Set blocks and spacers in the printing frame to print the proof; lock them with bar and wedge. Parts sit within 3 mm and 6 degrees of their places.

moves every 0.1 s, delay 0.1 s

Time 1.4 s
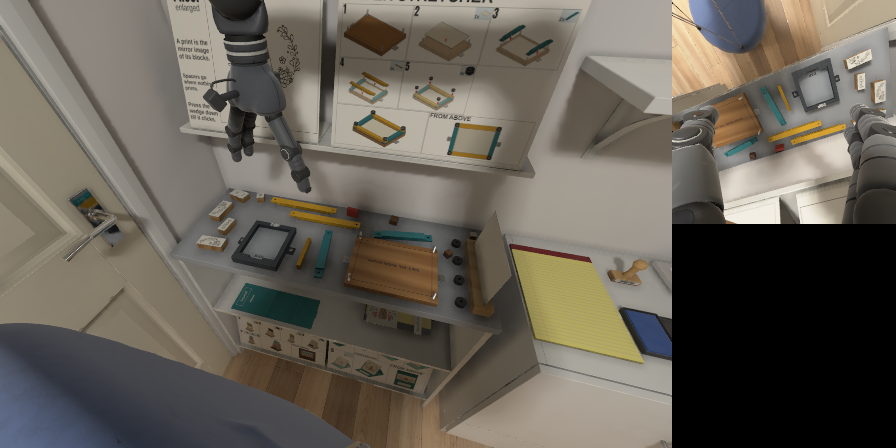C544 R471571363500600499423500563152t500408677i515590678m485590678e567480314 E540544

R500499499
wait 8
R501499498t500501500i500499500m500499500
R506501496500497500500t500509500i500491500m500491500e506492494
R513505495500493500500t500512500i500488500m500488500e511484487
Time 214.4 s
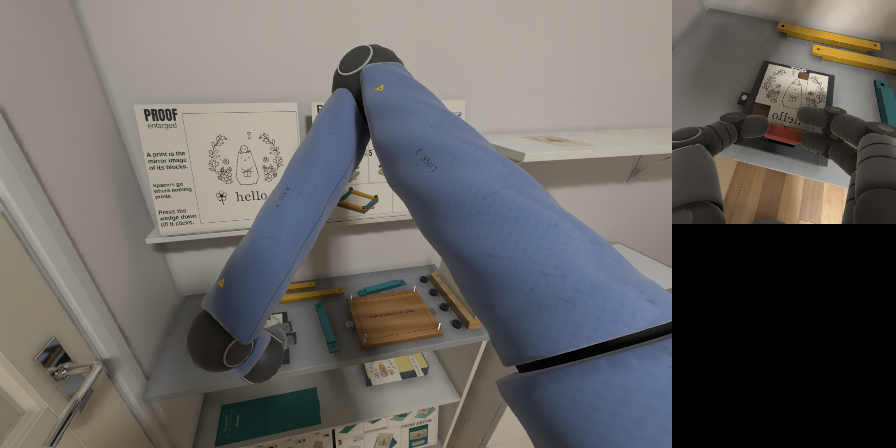C528 R455646364473571566593500538031t500473658i515523658m485528660e515503368 E484528

R499504498
R499504499
R499504500
R500503501
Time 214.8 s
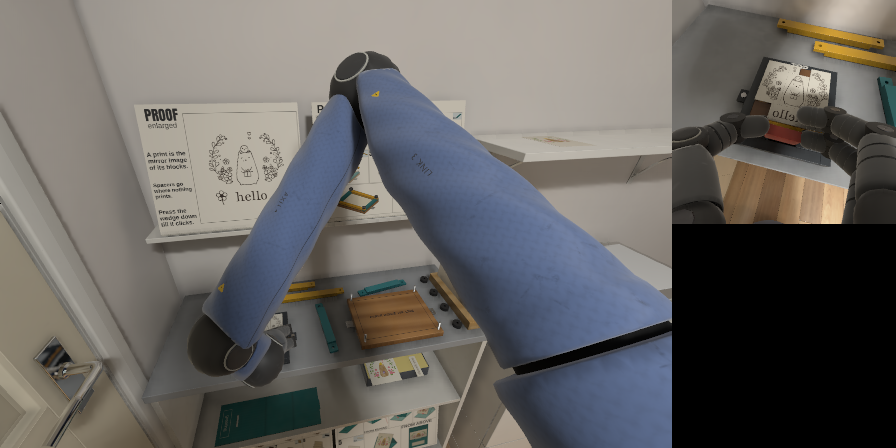C528 R455648364473571566592500538031t500473658i515523658m485528660e514505369 E484528

R501501500
R501500499501500499500
R500500499501500497500
R499500498501500495500e488496494
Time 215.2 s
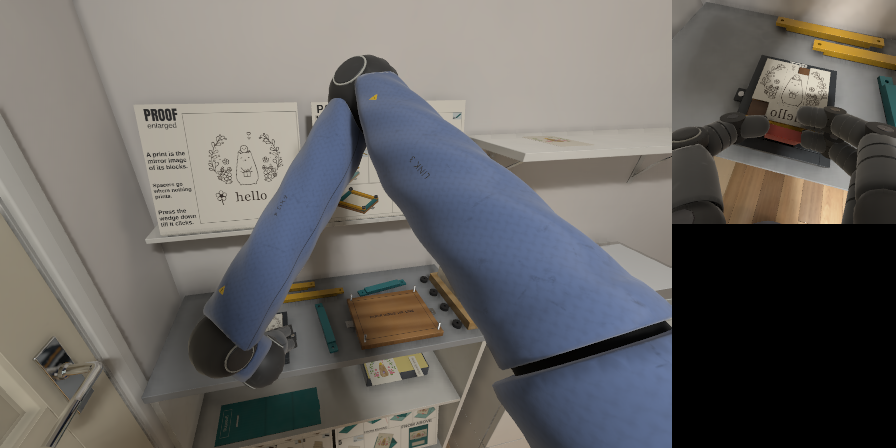C528 R455649364474570566592498538031t500473658i515523658m485528660e514506369 E484528

R498500498501500495500e483491489
R498500498501500495500e480489486
R499500499501500494500e481490486
R499500499501500495500
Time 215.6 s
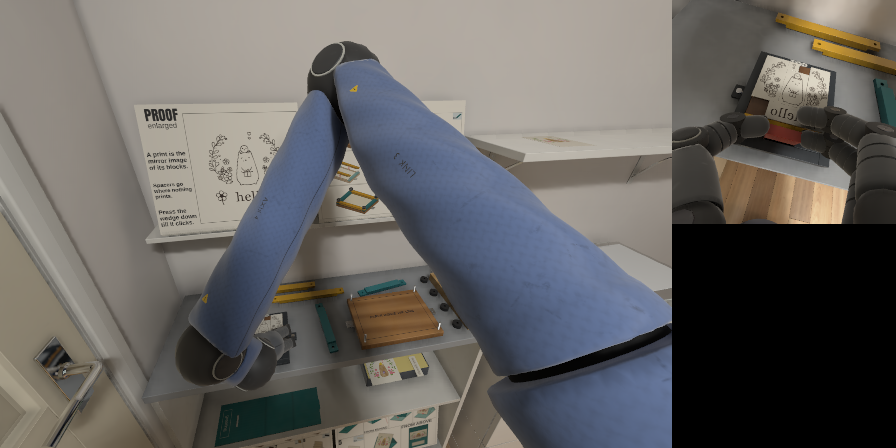C528 R455650364479571567592491538031t500472658i515523658m485528660e506503364 E484528

R499502499e494500497
R500502499
R500502499
R500502499
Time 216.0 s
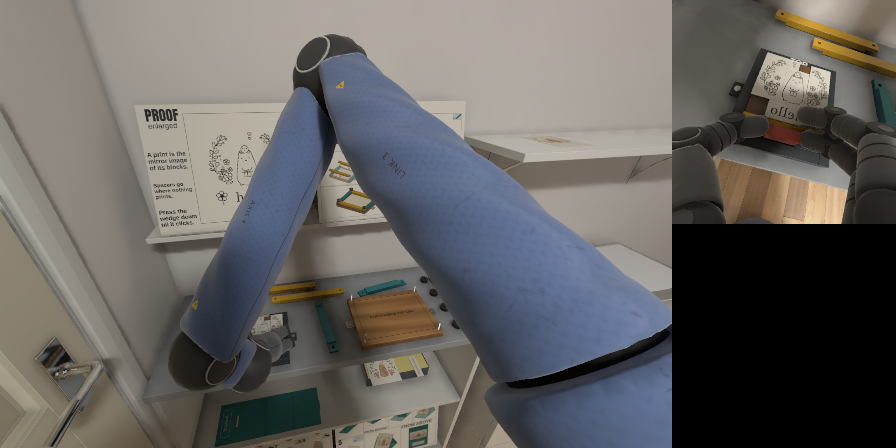C528 R455651364481571568592488538031t500472658i515523658m485528660e501501361 E484528

R500502499
R500502499
R500499499
hold
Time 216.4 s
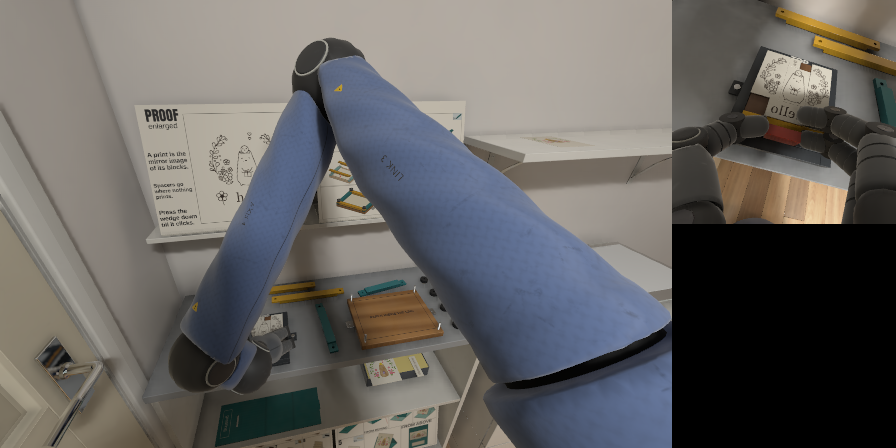C528 R455652364482571568592488538031t500472658i515523658m485528660e501502362 E484528

hold
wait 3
R500498499t500505499m500495498
Rt500502500m500498500
Rt500499500i500501500m500501500
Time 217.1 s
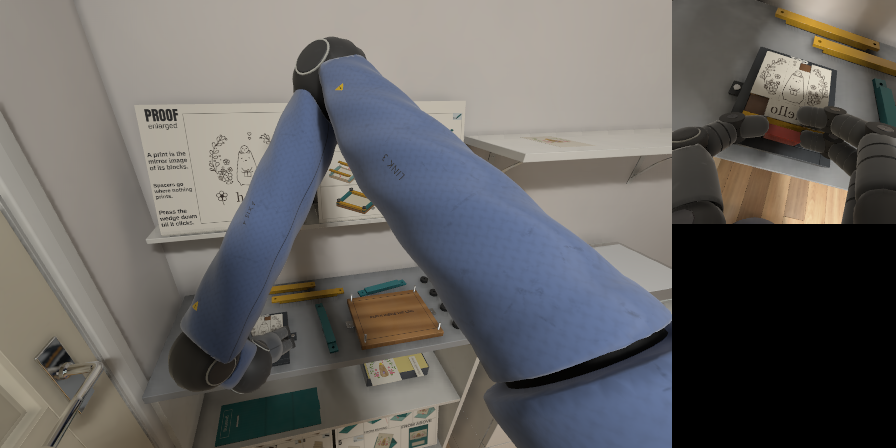C528 R455651364482571568592488538031t500472659i515523658m485528660e501501361 E484528

Rt500498500i500502500m500502500
Rt500497499i500504500m500503499
Rt500496500i500505500m500504500
Rt500494500i500508501m500505500
Ri500507501m500503500
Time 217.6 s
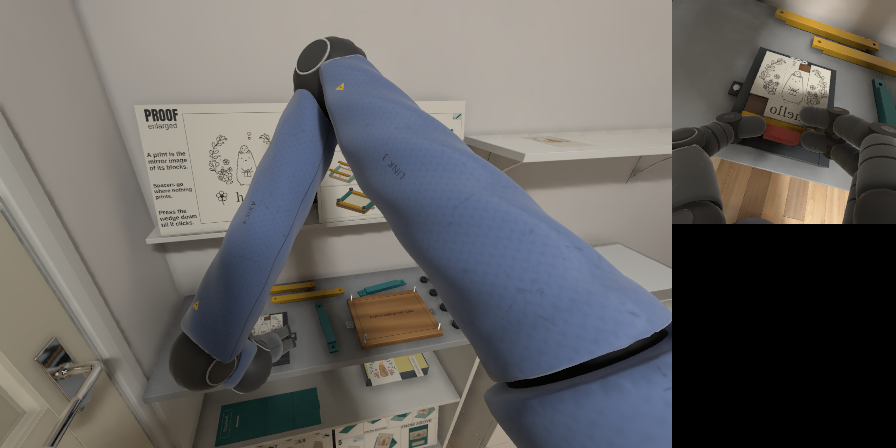C528 R455651364481571568592488538038t500468658i515526659m485531660e501501361 E484528

R499498498t500498500i500506501
R499494498499501501500
R499489498498503502500
R500487499494509506500
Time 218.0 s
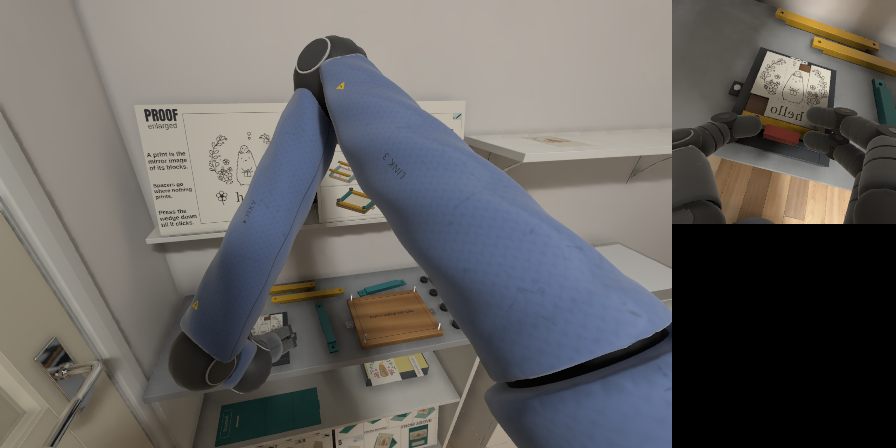C528 R455651364481572567592489537047t500464659i515533660m485534660e502501361 E484528

R500489499488516511500
R500491499484520514500
R500493499483522514500
R500495498483524513500e545503514
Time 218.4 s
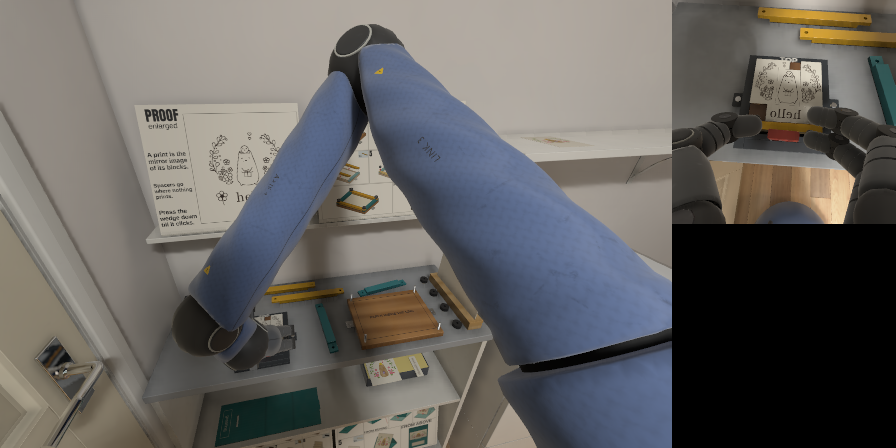C528 R455646364484579559598506518047t500464659i515534660m485534660e517497366 E484528

R499496498483525512500e540505512
R498497498484525511500e538508512
R500497498484525510500
R500498499484526508500
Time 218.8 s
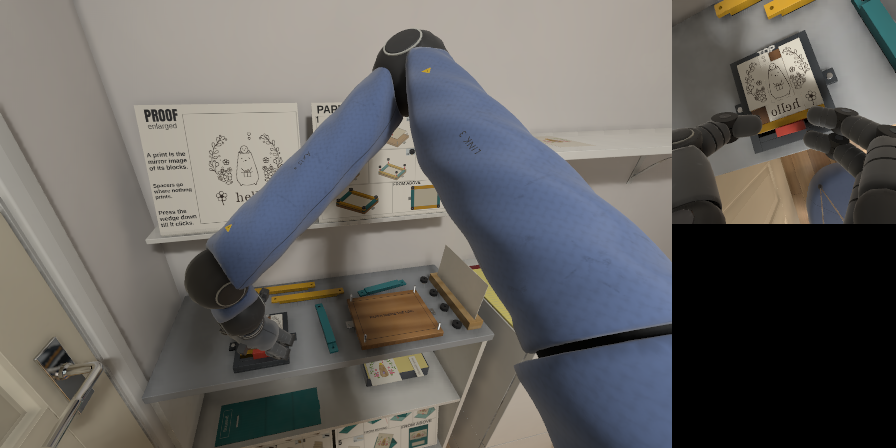C528 R455645363489589544595523477047t500464659i515534660m485534660e533499371 E484528

R500498499485527507500
R499498499485528506500e522512508
R500498498486528504500
R499499498486528503500
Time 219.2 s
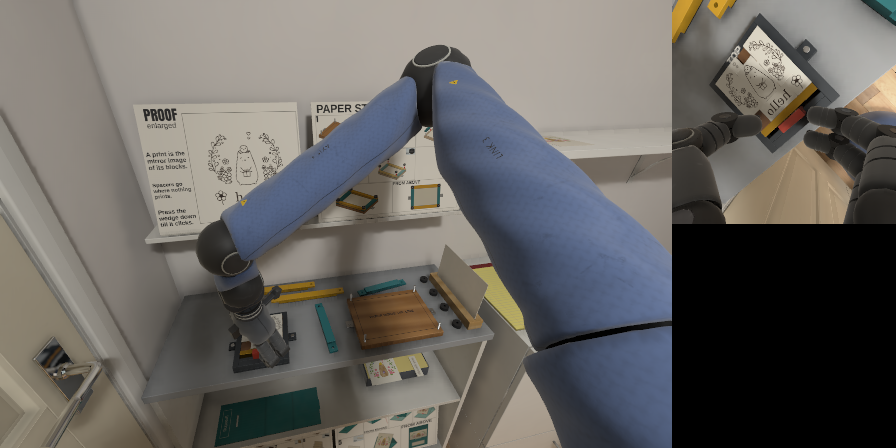C528 R455645362493596527574523437047t500464659i515534660m485534660e544503374 E484528

R499500499486528502500
R500501500487527501500e513516507
R500501499489525500500
R500503498492519499500
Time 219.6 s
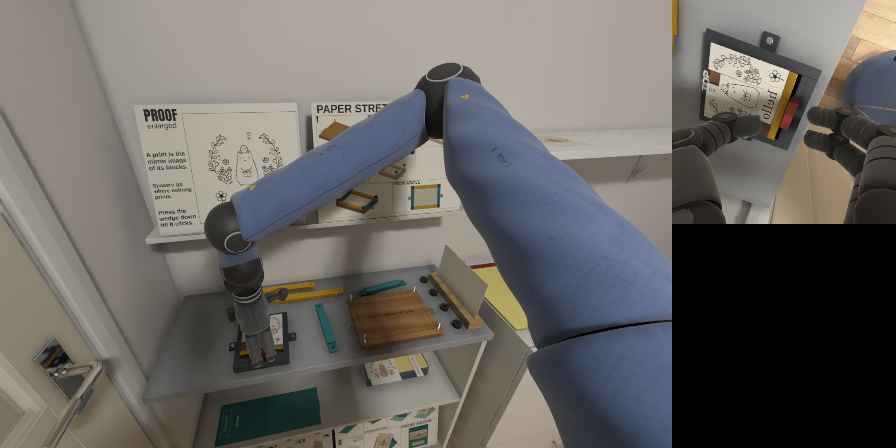C528 R455645362498600509540509409047t500464659i515534660m485534660e550509377 E484528

R500505498495512499500
R499504498497506499500
R499501499
hold
